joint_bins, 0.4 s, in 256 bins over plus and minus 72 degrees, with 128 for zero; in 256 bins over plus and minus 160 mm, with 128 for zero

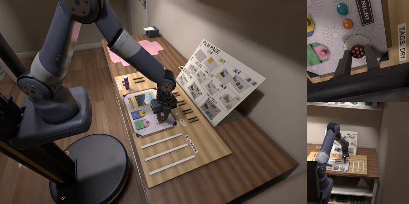R joints 21 48 85 0 46 69, 504 -167 45, 0 0 -100, 100 1 0, 28. Torso joints 502. Base. Camera 307 -550 594, 25 65 -72, 94 -35 1

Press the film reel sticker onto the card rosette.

128 131 128 128 125 128 59 128 128 128 128
